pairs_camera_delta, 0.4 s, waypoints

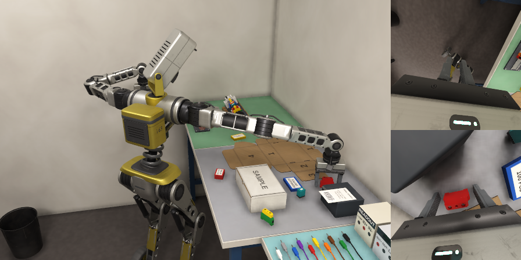R 573 237 1470, 4 90 44, -98 -5 19, 78. L -294 -158 2002, 4 90 43, 100 -5 2, 21. Base. Camera 896, -4 -90 -44

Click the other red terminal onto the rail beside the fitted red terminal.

R: position x=+0 y=+0 z=+1 grip=-33 | L: position x=+0 y=+0 z=+0 | base forward=+0 left=+0 turn_left=+0.0
